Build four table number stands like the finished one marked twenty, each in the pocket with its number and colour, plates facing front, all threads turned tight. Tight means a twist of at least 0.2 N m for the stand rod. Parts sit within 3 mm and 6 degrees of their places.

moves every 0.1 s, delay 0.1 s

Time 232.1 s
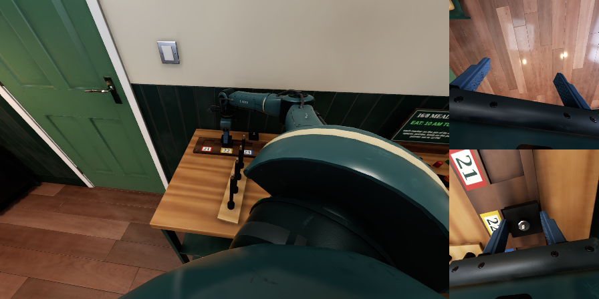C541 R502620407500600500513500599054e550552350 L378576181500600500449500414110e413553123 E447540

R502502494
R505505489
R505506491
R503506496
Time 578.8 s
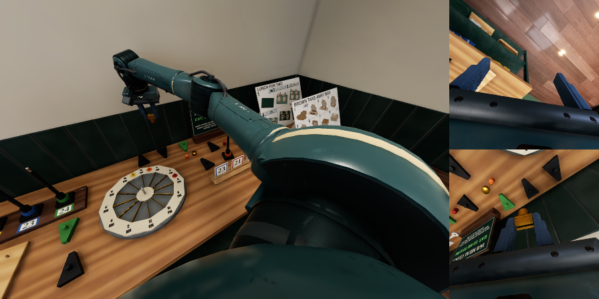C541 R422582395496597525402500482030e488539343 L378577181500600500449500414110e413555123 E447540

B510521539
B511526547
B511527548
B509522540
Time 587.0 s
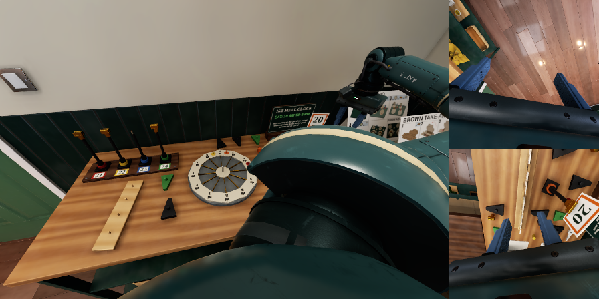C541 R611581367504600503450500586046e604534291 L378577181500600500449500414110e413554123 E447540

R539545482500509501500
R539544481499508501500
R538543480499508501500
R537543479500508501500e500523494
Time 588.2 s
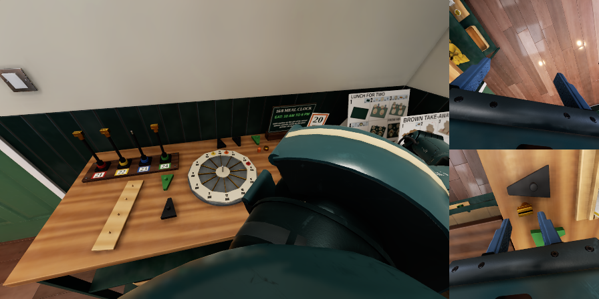C541 R653630342500600500480500598046e603558289 L378577181500600500449500414110e413555123 E447540

hold
R499511501
R498522502
R498524503
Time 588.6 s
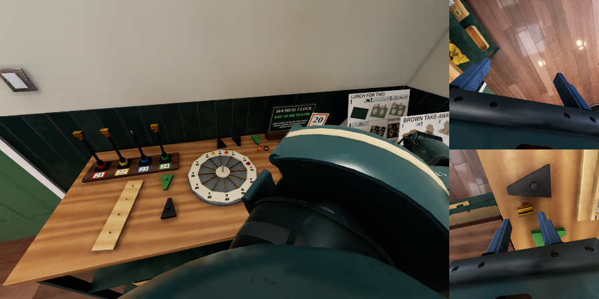C541 R653633342500600500480500598046e603559290 L378577181500600500449500414110e414555123 E447540

R499520502
R500512500
hold
hold
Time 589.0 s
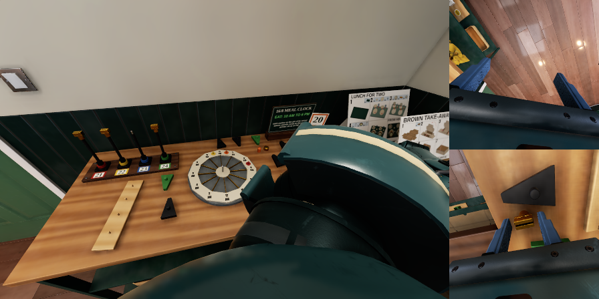C541 R653641343500600500480500598046e601564293 L378577181500600500449500414110e413555123 E447540

hold
R500500500500500500470
hold
hold
hold
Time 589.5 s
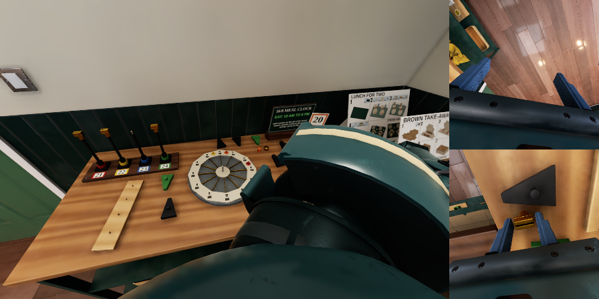C541 R653641343500600500480500598034e601564293 L378577181500600500449500414110e413555123 E447540

hold
hold
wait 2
R500486500
R500471500
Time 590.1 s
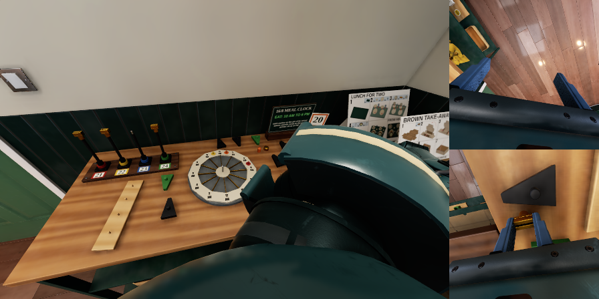C541 R653641343500600500480500598030e601564293 L378577181500600500449500414110e413555123 E447540

R500459499
R500454500e506477487
R500461500
R500473500
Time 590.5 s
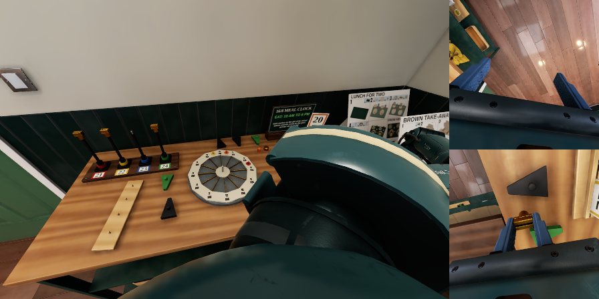C541 R653625343500600500480500598030e604555288 L378577181500600500449500414110e413555123 E447540

R500487500
hold
hold
hold
hold
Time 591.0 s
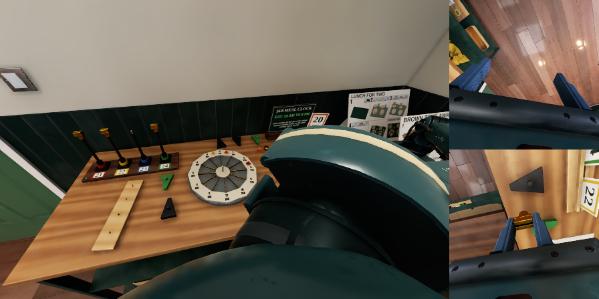C541 R653618342500600500480500598030e605551286 L378577181500600500449500414110e413554123 E447540

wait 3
R500500500 B502502502
B509509507
B517518513
B522524518
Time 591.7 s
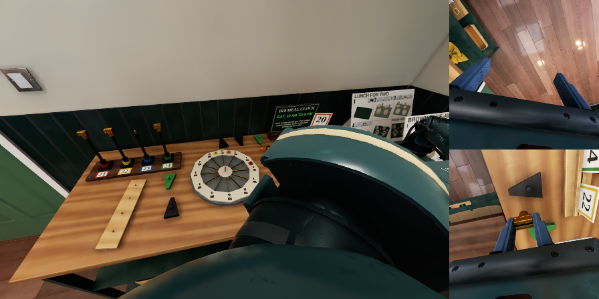C541 R653618342499600500481500598030e605551286 L378576181499600500449499414110e413554123 E447540

R498498500 B524526520
B521522517
B514515511
B506507505
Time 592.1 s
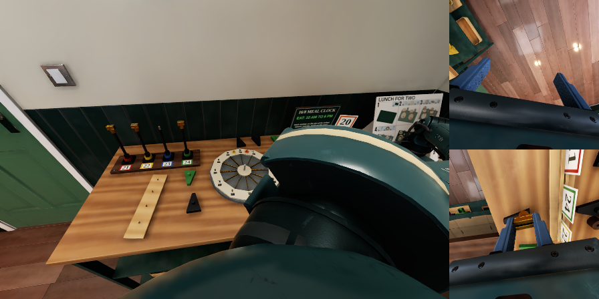C541 R653618343500600500480500598030e607551286 L378577181500600500449500414110e415555124 E447540

B506506505
B514512511
B522521518
B526525520
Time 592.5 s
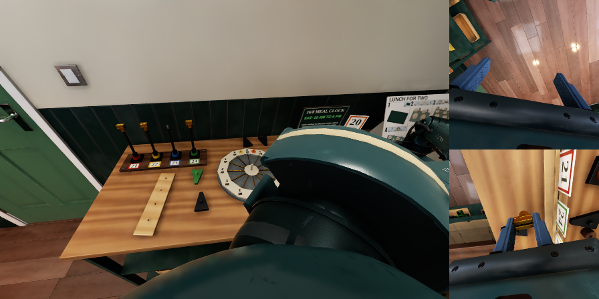C541 R652619342499600500481500598030e606551285 L378576181499600500449499414110e413555124 E447540

B525524518
B518517513
B508508507
hold
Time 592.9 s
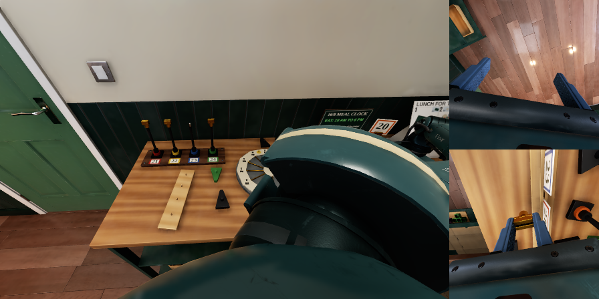C541 R653618343500600500480500598030e606551286 L378577181500600500449500414110e414555123 E447540

hold
hold
hold
hold
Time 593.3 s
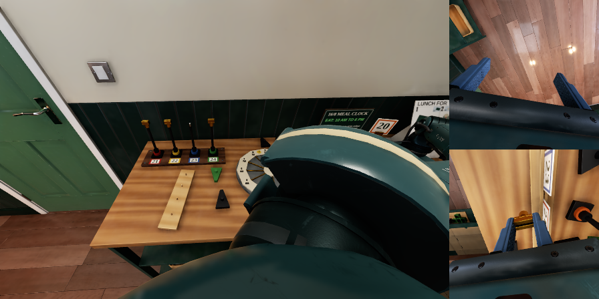C541 R653618342500600500481500598030e605551286 L378577181500600500449500414110e413554123 E447540

hold
R486496509500497500500
R471492518500493500500
R459488524500490500500
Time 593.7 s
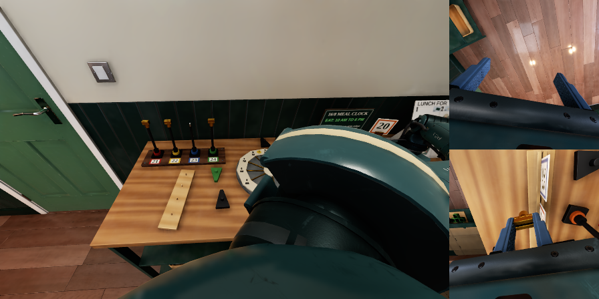C541 R648617345500600500477500597030e605550286 L378577181499600500449500414110e413554123 E447540

R450486528500488500500
R445486529500487500500e500493506
R444486527500487500500e499496507
R444486525500488501500e499494512
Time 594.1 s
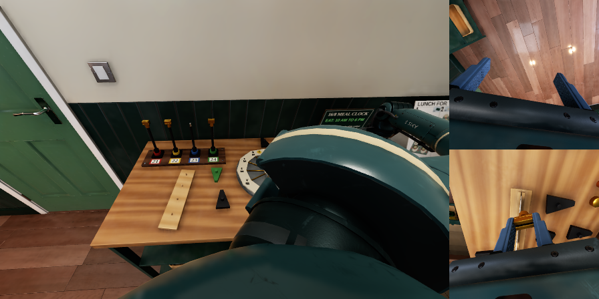C541 R627612358500600500460500592030e605546286 L378577181499600500449500414110e413555123 E447540

R443485524500488501500e498492516
R442485523500487500500e496495518
R443486521500487500500e495496521
R442486520500487501500e494498522
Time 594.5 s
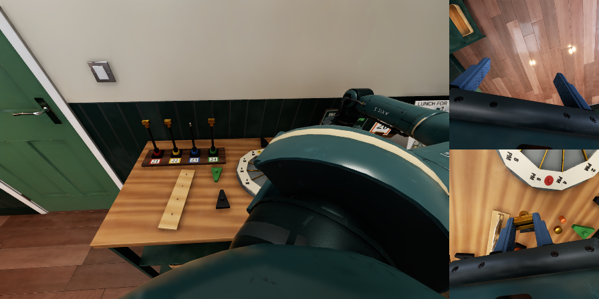C541 R602605368501600500443500582030e604543292 L378577181500600500449500414110e413554123 E447540

R442486519500488501500e492498525
R440486518500487500500e489497530
R441486516500487500500e487498532
R440485515500488500500e485499532
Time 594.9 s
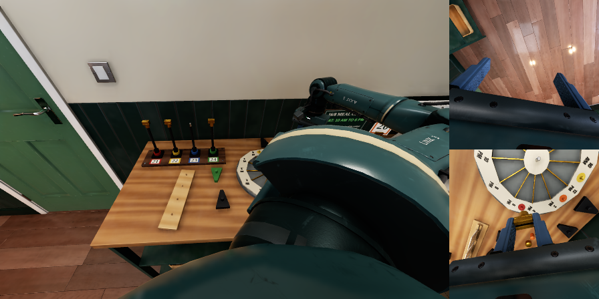C541 R576599377500600500428501570030e601542304 L378577181500600500449500414110e413554123 E447540

R441485515500488501500e482500534
R440486514500487501500e478501536
R439486514500487500500e474501537
R439486513500487500500e470501537
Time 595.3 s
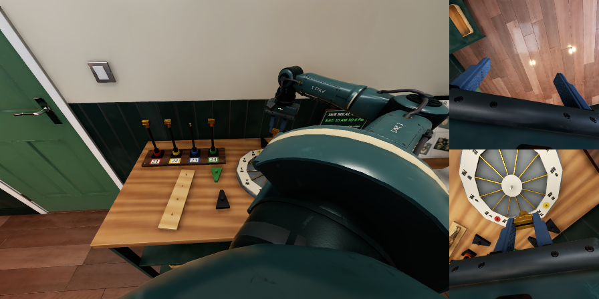C541 R549593383500600500416500555030e593542319 L378577181499600500449500414110e413554123 E447540

R440486512500488500500e467502536
R440486512500488500500
R440486513501487501500
R440486513501487501500
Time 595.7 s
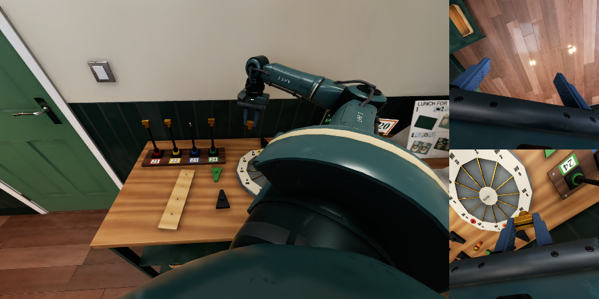C541 R523587389500600499407501538030e578543336 L378576181500600500449500414110e413554123 E447540

R439486513500488500500
R439487513500489500500
R439489514500490500500e444495521 Le500501500
R439493514500491500500e442494515
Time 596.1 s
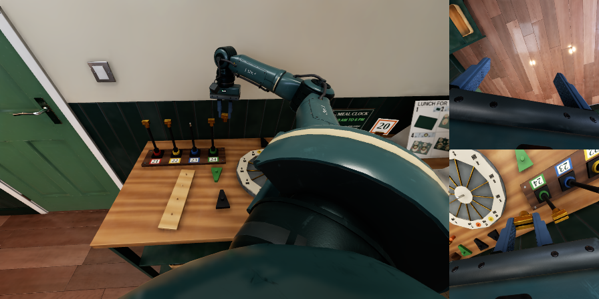C541 R496581395500600499402500521030e557543348 L378577181500600500449500414110e413554123 E447540

R439498515501490500500e437494511
R440504515501489501500
R444506516501488501500
R455505513501490500500
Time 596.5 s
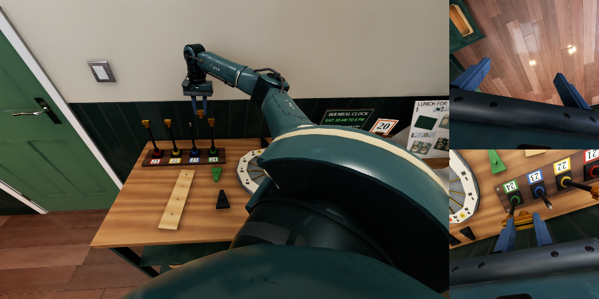C541 R470581402500600499400500505030e529540354 L378577181500600500449500414110e413555123 E447540

R470503509501493500500
R486502505
R497501503
hold
